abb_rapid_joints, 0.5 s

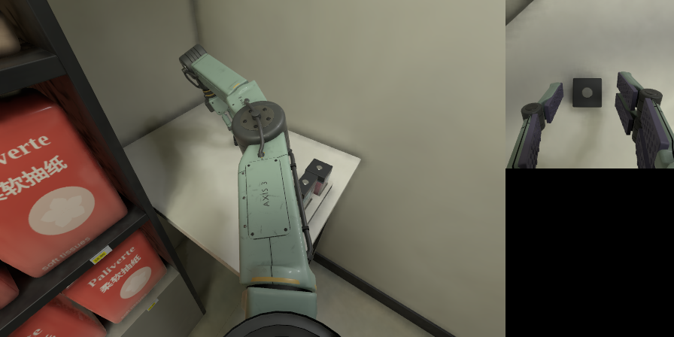R joints -13 101 -103 40 -97 102 112, 858 284 75, 20 -39 -90, -89 -46 1, 61. Torso joints 619. Base. Head 18 45. Camera 234 25 532, 68 22 -70, 31 -95 0
MoveAbsJ [-13.4,101.4,-102.5,40.0,-96.8,101.6,112.0], vmax, fine, tool0;
g_MoveTo 61.3;
Set_torso [618.9];
Set_base [0.0,0.0,0.0];
Set_head [18.2,44.5];

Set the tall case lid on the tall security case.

MoveAbsJ [-13.6,100.8,-102.8,39.8,-97.2,100.9,112.8], vmax, fine, tool0;
Set_head [18.3,44.5];
